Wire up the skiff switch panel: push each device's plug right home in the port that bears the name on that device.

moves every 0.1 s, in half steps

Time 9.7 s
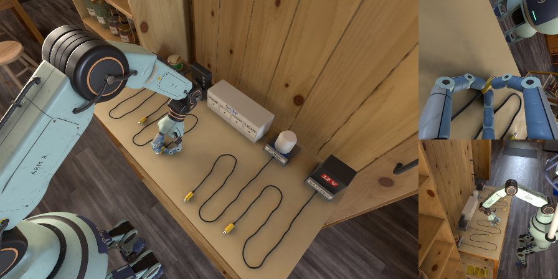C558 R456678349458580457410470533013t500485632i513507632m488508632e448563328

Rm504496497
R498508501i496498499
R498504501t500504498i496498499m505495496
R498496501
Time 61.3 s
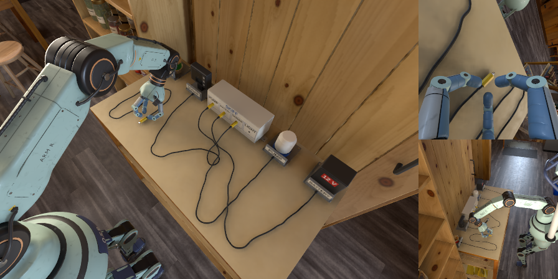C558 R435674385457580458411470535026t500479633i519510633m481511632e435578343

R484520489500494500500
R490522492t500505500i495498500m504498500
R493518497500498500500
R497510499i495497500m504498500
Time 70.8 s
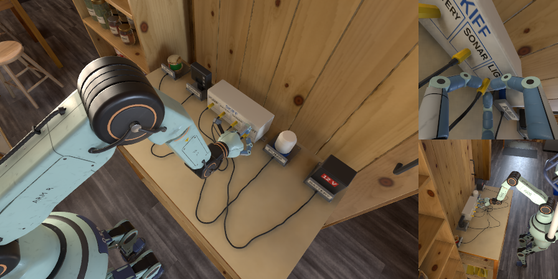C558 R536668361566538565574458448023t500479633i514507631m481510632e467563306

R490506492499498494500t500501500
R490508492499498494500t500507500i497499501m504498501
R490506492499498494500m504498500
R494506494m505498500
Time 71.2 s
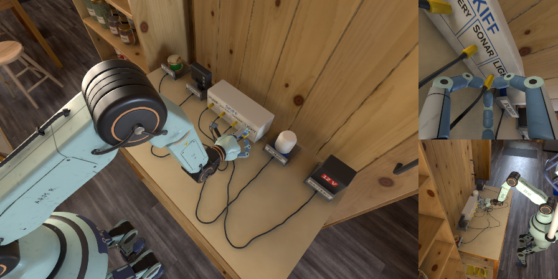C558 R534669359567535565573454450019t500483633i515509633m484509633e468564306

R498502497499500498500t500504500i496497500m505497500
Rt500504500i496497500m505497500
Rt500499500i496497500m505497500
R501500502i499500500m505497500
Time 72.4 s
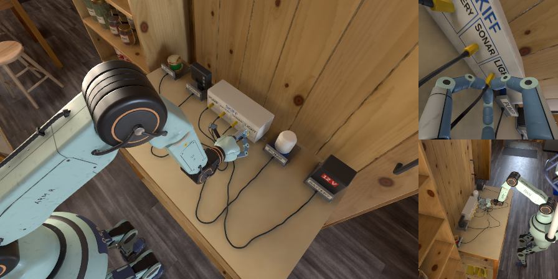C558 R534669358567535565573453450009t500486633i511506633m491505632e468564306

R516496511t500507497i491495494
R518498515t500507496i490494493m508495494
R517498516t500508496m509495494
R513500510t500509496i490494493m510495493
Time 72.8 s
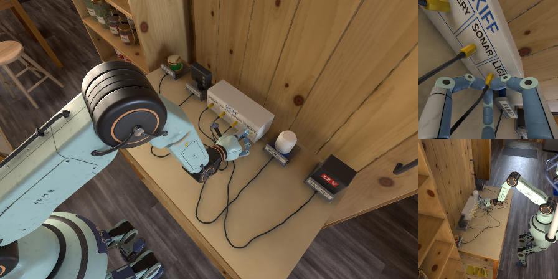C558 R535669359567535565573454450009t500486632i511506632m490505632e468564306

R516500511t500507497i492495495m508496495
Rt500502499i497498498m503499498
R513500510t500499500i501500500m499500500
R509500506t500497500i503502500m497502500
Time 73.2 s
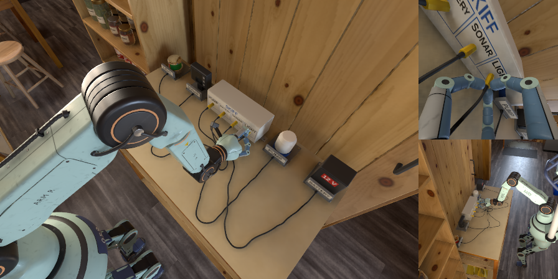C558 R535669359567535565573454450009t500485631i511506631m490505631e468564306

R504500502t500495501i505503501m495503501
R498500501t500492502i507504501m491506502
R494502499t500492502
R494502499t500497501m496503501
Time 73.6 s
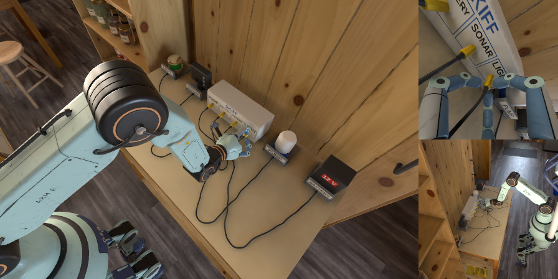C558 R535669360567535565573453450025t500477633i517510632m483509633e468564306

Rt500501500
hold
hold
R495496496
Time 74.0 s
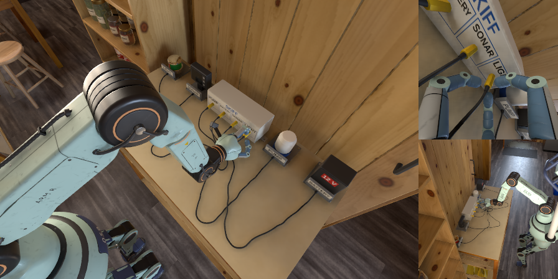C558 R535669359567535565573453450026t500478633i518510633m482510633e468564306

R493492493
R488484488
R483476484
R476468477
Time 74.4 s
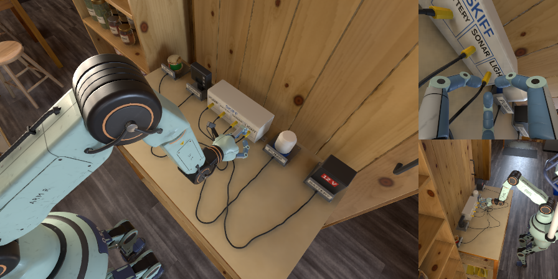C558 R531665356567535565573453450026t500478633i518510633m482510633e467561305

R471460471
R464452464
R459448460
R456446459
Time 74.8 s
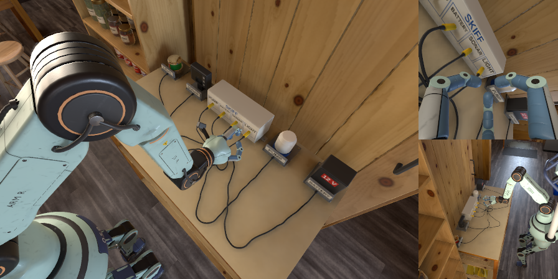C558 R523655348567535565573453450026t500478633i518510633m482510633e461550300

R456446459
R465454465
R475468475
R484482486
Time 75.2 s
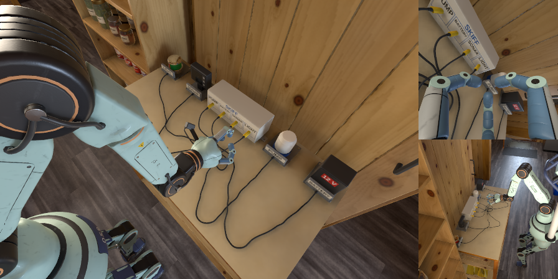C558 R516646342567535565573453450026t500478633i518510633m482510633e455540294

R494490494
R499498498
hold
hold
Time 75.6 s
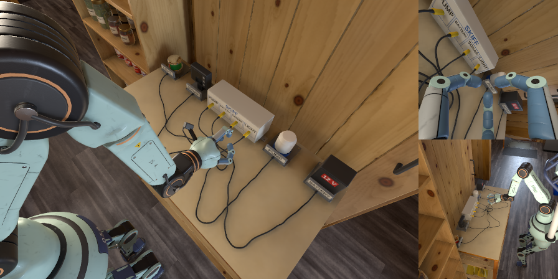C558 R516645341567535565573453450026t500478633i518510633m482510633e454539294

hold
hold
hold
hold
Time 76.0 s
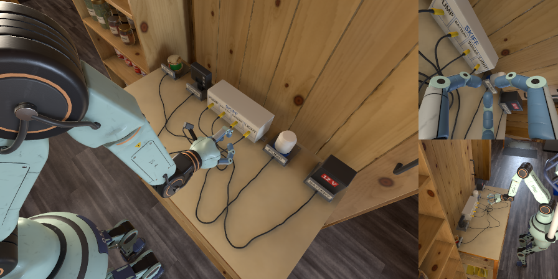C558 R516645341567535565573453450026t500478633i518510633m482510633e454539294

done
